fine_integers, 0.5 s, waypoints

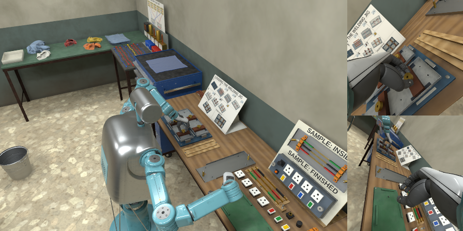R 391 -437 192, 15 21 -96, 55 79 26, 22, tips 15 29 124, 22 65 125, 4 65 125. L 450 202 65, -1 0 -100, -100 7 1, 18, tips 16 -30 124, 23 -63 125, 6 -63 125. Base. Camera -128 -1109 1198, 30 76 -57, 92 -39 -4
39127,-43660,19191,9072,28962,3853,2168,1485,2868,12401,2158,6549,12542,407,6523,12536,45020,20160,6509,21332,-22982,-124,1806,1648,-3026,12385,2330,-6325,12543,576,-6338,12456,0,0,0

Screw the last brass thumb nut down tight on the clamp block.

39138,-43672,19171,9079,28966,3837,2208,1469,2874,12403,2155,6555,12541,404,6541,12543,45010,20207,6510,9580,-29910,-69,312,1787,-6099,11089,2093,-4677,11965,544,-4980,11885,3,-8,-3
